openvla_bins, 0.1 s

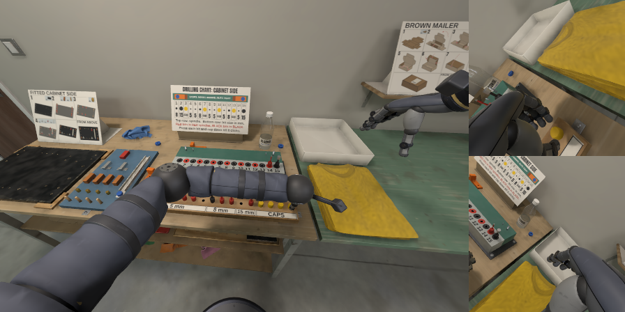R 398 -48 422, 0 75 66, -18 -65 74, 96, tips 15 -12 123, 21 106 124, 4 106 125, -13 107 122, -28 104 102. L 216 171 581, 0 75 66, -46 59 -67, 28, tips 15 -25 124, 21 -68 125, 4 -68 125, -13 -69 122, -27 -71 110. Base. Camera 580, 0 -75 -66

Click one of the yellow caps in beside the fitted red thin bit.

128 128 128 128 128 128 255 128 128 128 128 128 128 128 128 128 128 128 128 128 128 128 128 132 131 128 128 128 76 128 128 128 128 128 128 128 128 128 128 128 128 128 128 128 128 128 128
